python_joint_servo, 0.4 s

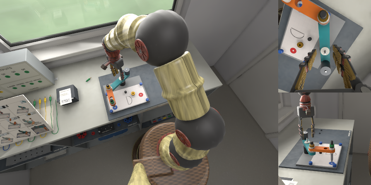R joints -28 15 28 90 0 46 75, 536 274 152, 0 0 -100, 73 68 0, 53. Torso joints 255. Camera 39 188 875, 44 -5 -90, -10 -99 0
arm.servo_j([-0.493, 0.261, 0.494, 1.574, 0.006, 0.810, 1.309])
arm.gripper.move(0.053)
torso.move(0.255)

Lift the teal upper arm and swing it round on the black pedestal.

arm.servo_j([-0.494, 0.306, 0.529, 1.569, -0.001, 0.732, 1.315])
arm.gripper.move(0.029)
